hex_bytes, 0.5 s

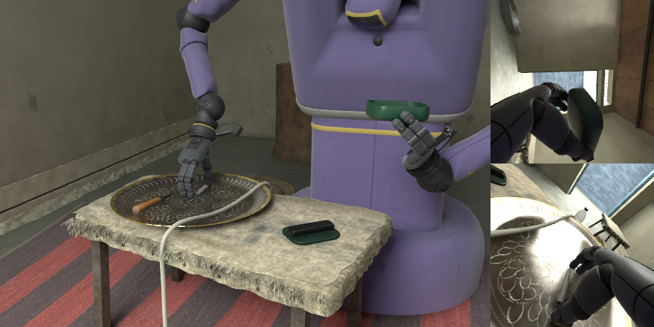R -117 367 1099, 1 100 0, -47 0 -88, 71, tips 17 -3 106, 26 84 106, 7 84 106. L 260 152 822, -71 -71 1, 2 -1 100, 71, tips 16 2 106, 26 -85 107, 7 -85 107. Camera 688, 0 27 96, 100 1 0

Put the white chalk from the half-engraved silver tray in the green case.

81180880D7FE7FF7CD2F68017EF7F78007F87FE8007EB7FE800800800800800800514800800800800800800800800800
